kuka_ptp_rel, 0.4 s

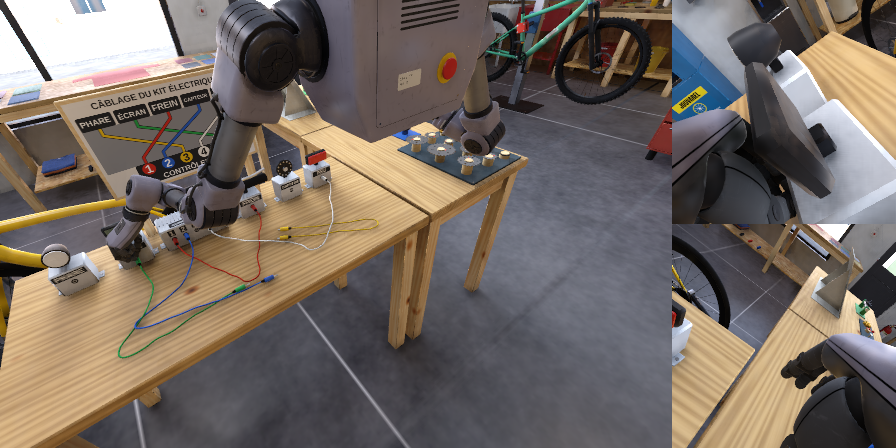R joints -12 26 133 18 -82 18, 400 -330 214, 0 2 -100, 100 0 0, 96, tips 15 -12 123, 26 106 124, 5 106 125, -16 106 122, -40 102 103. L joints 17 22 60 -16 -76 92, 464 576 53, 2 0 -100, 7 -100 0, 0, tips 16 -46 120, 21 -56 124, 5 -53 122, -12 -43 56, -28 -40 51. Torso joints 619. Base. Camera -454 427 672, 66 -41 -63, -58 -81 -7

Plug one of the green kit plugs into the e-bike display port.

R: PTP_REL {A1 0.17, A2 -0.10, A3 -0.07, A4 -0.01, A5 -0.08, A6 -0.09}
L: PTP_REL {A1 1.06, A2 -0.21, A3 -1.25, A4 -0.26, A5 0.52, A6 -0.04}
L: GRIP(7.6)
L: SET_thumb({thumb_x -2.0, thumb_y 16.7, thumb_z 6.1})
L: SET_index({index_x 0.3, index_y -7.2, index_z 2.6})
L: SET_middle({middle_x 0.0, middle_y -2.4, middle_z 3.8})
L: SET_ring({ring_x -0.1, ring_y 3.0, ring_z 10.1})
L: SET_little({little_x 0.8, little_y 3.1, little_z 8.1})
